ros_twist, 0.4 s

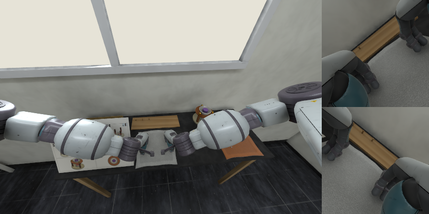R 515 -94 27, 2 0 -100, 99 16 2, 50, tips 21 23 153, 30 93 155, 6 93 155. L 513 71 26, 3 1 -100, -98 17 -2, 50, tips 21 -23 153, 30 -93 155, 6 -93 155. Base. Head -5 42. Camera 160 -7 693, 74 -6 -67, -9 -100 0

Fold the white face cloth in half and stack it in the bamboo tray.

right_twist: {linear: {x: 0.000, y: 0.000, z: -0.006}, angular: {x: 0.00, y: 0.00, z: 0.00}}
right_gripper: {position: 0.050}
right_thumb: {thumb_x: 0.000, thumb_y: 0.000, thumb_z: 0.000}
right_index: {index_x: 0.000, index_y: 0.000, index_z: 0.000}
right_middle: {middle_x: 0.000, middle_y: 0.000, middle_z: 0.000}
left_twist: {linear: {x: 0.000, y: 0.002, z: -0.005}, angular: {x: 0.00, y: 0.00, z: 0.00}}
left_gripper: {position: 0.050}
left_thumb: {thumb_x: 0.000, thumb_y: 0.000, thumb_z: 0.000}
left_index: {index_x: 0.000, index_y: 0.000, index_z: 0.000}
left_middle: {middle_x: 0.000, middle_y: 0.000, middle_z: 0.000}
cmd_vel: {linear: {x: 0.000, y: 0.000}, angular: {z: 0.000}}
head: {pan: 0.00, tilt: 0.00}
